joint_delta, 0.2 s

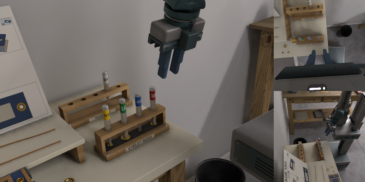R joints -6 3 53 131 -24 40 72, 302 284 193, 28 2 -96, 7 -100 0, 26. Torso joints 537. Camera -175 662 448, 76 -47 -45, -55 -83 -6

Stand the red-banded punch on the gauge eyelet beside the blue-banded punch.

done
